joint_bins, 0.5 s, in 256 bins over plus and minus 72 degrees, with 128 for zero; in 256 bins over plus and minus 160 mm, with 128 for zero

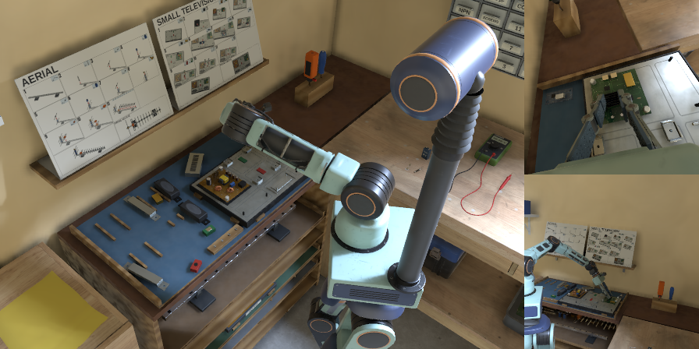R joints 20 78 -50 74 18 35 75, 335 -587 73, -34 -53 -78, -83 55 -1, 29. Torso joints 440. Base. Camera 173 936 1299, 9 -73 -68, -99 -14 1

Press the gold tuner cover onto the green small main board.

128 128 128 128 128 128 128 80 128 128 128 128
